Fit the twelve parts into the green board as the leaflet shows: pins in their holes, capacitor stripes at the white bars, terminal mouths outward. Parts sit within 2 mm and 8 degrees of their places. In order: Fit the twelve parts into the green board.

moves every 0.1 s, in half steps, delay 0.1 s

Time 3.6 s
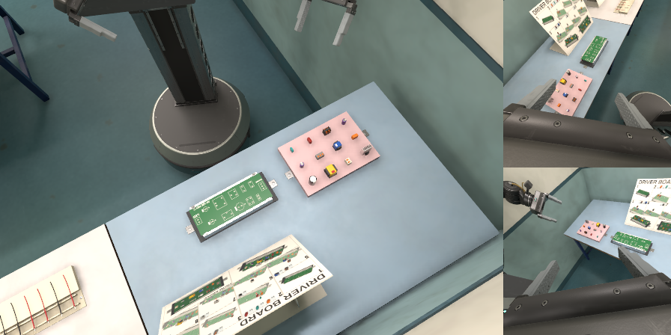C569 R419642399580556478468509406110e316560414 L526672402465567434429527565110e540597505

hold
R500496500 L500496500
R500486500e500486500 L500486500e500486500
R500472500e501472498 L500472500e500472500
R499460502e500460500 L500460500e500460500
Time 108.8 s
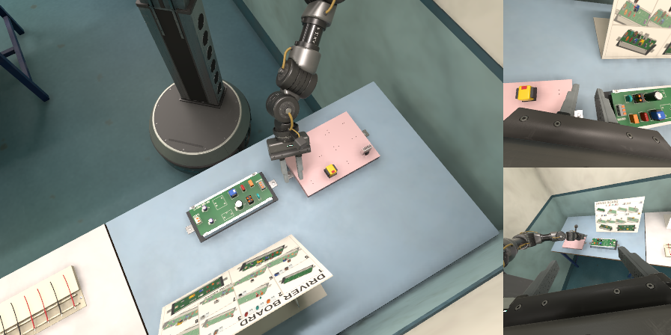C569 R390605397568556453438509422110e298523445 L513734331516573434403500476030e533657429

L543500518500462500500
L543500518500462500500
L544500520500460500500
L544500520501460498500
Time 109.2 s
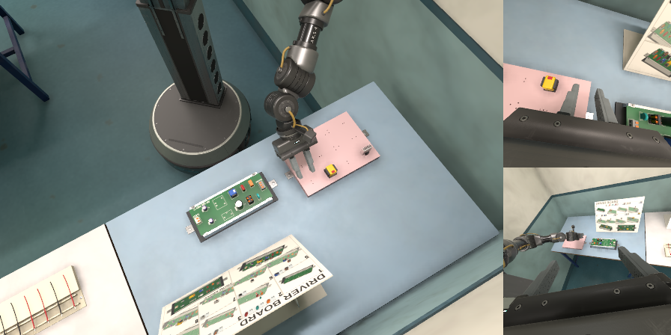C569 R390605397568556453438509422110e298523445 L522735336534573441413499450030e532660432

L544500520501462498500
L541500518500462500500
L542498519500460500500
L544500520500460500500e476530504
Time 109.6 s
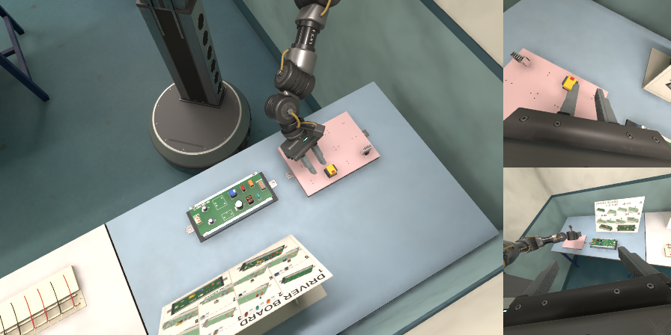C569 R390605397568556453438509422110e298523445 L531734340549573453431499427030e529664433

L544500520501462498500
L542500519501462498500
L541498518500462500500
L543500522500460500500
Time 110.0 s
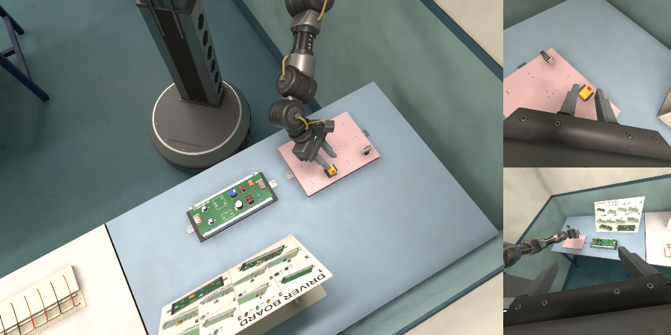C569 R390605397568556453438509422110e298523446 L540735344561573469455500411030e524669433

L541500521501460498500
L542498519501460498500
L542498519500462500500
L541498521498462499500
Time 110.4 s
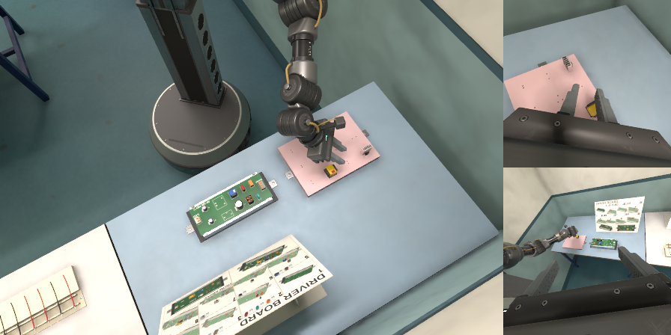C569 R390605397568556453438509422110e298523446 L549734348567573488482500402030e520673430

L541500521498460499500
L541500521500460500500
L541502521501462498500
L541502518501462498500
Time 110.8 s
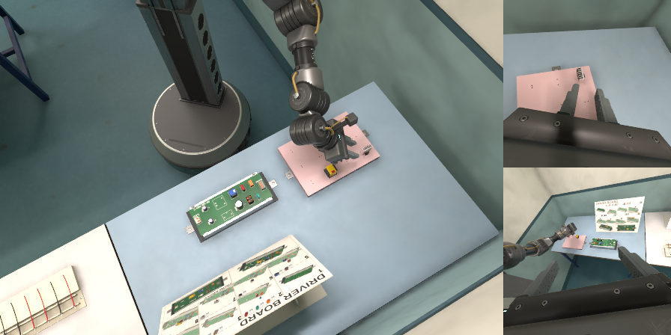C569 R390605397568556453438509422110e298523446 L558735353567573507511500401030e517674425

L541506518500462500500
L538508519500464500500
L532514517500468500500
L527518514500474500500
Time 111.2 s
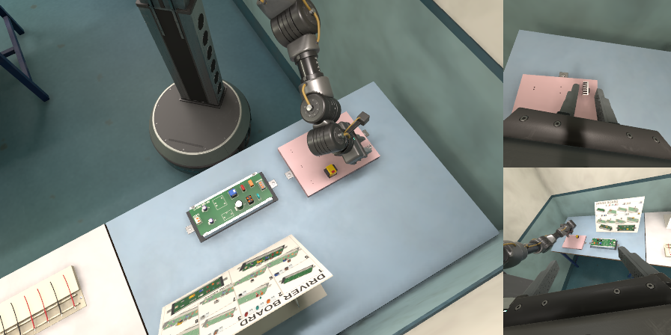C569 R390605397568556453438509422110e298523446 L566736357563573525537500407030e514673416

L518526509500482500500
L510534506501490498500
L503532502
L500524500
